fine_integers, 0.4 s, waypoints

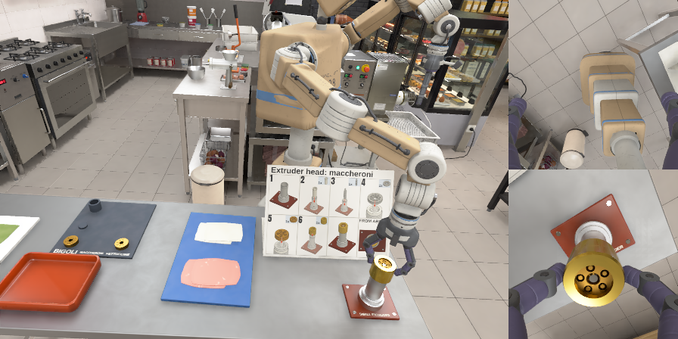R 438 -491 156, 0 0 -100, 100 -6 0, 49, tips 0 -32 146, 0 33 146. L 394 117 436, 0 0 -100, 0 -100 0, 126, tips 0 75 146, 0 -74 147. Base. Camera 380 -1145 766, -39 75 -53, 87 49 6
43842,-49102,15601,22906,21471,-31,4880,0,-3236,14558,0,3304,14636,39402,11675,43585,-31396,-2,32,12610,0,7456,14601,0,-7407,14654,0,0,0

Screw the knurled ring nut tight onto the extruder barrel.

44020,-49240,15658,29975,9407,116,3377,0,9,13331,0,-1446,12440,39421,11648,43579,-31402,2,29,12610,0,7457,14601,0,-7407,14654,-2,-6,-3
